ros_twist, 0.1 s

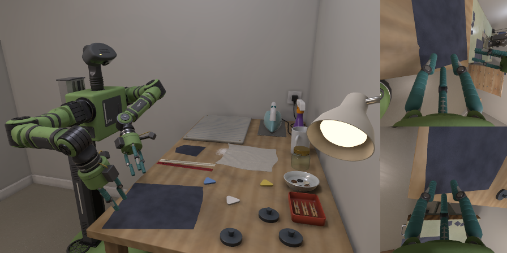R 468 -511 64, 22 30 -93, 55 75 37, 34. L 433 -317 68, 55 -56 -62, 43 -45 78, 34. Camera 893 -1067 495, -30 91 -29, 95 31 -3

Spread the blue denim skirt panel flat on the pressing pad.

right_twist: {linear: {x: 0.001, y: -0.012, z: -0.062}, angular: {x: 0.00, y: 0.00, z: 0.00}}
right_gripper: {position: 0.034}
left_twist: {linear: {x: 0.009, y: -0.002, z: -0.060}, angular: {x: 0.00, y: 0.00, z: 0.00}}
left_gripper: {position: 0.034}
